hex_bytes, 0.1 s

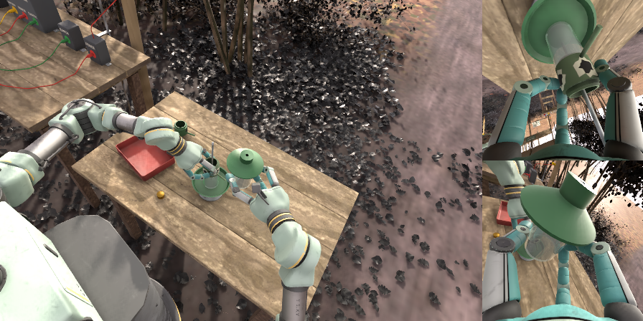R 96 590 406, -32 22 92, 94 0 33, 38, tips 0 -62 151, 8 6 142, -7 6 141. L -22 778 531, 62 79 0, -1 0 100, 43, tips 0 64 152, 10 -7 141, -10 -8 141. Base. Camera 1661, 9 79 60, 99 -11 0

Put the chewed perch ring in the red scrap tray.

800800800800800800D63800800800800800800800800800800800800800800800CF28007F3804800800800800800800800800800
